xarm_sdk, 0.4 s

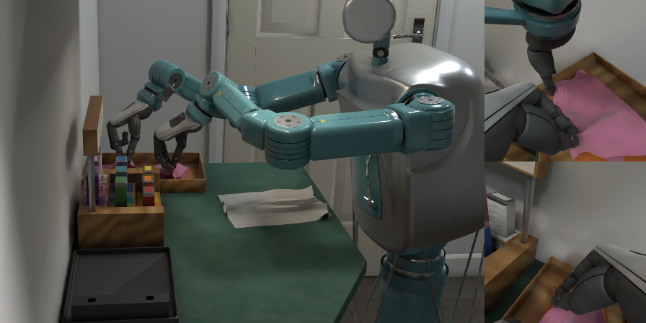R 737 -63 869, 1 38 -93, 100 -5 -1, 0, tips 15 40 125, 16 53 126, 6 45 63. L 632 -62 853, 1 -20 -98, -100 -4 -1, 0, tips 14 -38 125, 20 -49 125, 5 -47 126. Base. Camera 802 1559 1416, -20 -93 -32, -98 20 4
right.set_servo_cartesian([736.8, -63.4, 868.6, -179.1, -22.1, 86.6])
right.set_gripper_position(0)
right.move_thumb(15.4, 39.8, 125.1)
right.move_index(16.3, 53.2, 126.1)
right.move_middle(6.4, 44.8, 62.8)
left.set_servo_cartesian([631.7, -62.4, 853.3, -179.7, -11.7, -88.0])
left.set_gripper_position(0)
left.move_thumb(14.0, -38.0, 125.1)
left.move_index(20.5, -49.1, 125.2)
left.move_middle(5.0, -46.8, 125.7)
base.move(0.0, 0.0, 0.0)

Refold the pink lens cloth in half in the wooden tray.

right.set_servo_cartesian([736.1, -73.4, 885.3, -179.2, -22.1, 86.6])
right.set_gripper_position(2)
right.move_thumb(15.6, 52.0, 121.1)
right.move_index(18.2, 41.4, 122.1)
right.move_middle(6.4, 44.7, 63.1)
left.set_servo_cartesian([630.3, -72.5, 875.3, -179.9, -13.3, -88.3])
left.move_thumb(17.7, -60.5, 116.5)
left.move_index(19.3, -33.5, 118.7)
left.move_middle(5.0, -39.8, 121.8)
base.move(0.2, -0.1, 0.0)
